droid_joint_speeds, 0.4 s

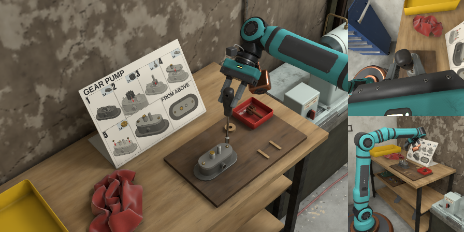R joints 19 4 89 49 98 78, 686 -35 271, 6 76 -64, 100 -8 0, 33. Camera 241 895 1190, 42 -60 -69, -85 -52 -7

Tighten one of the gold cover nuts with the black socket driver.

[0.00, 0.00, 0.04, -0.01, -0.01, -0.05, 0.79]
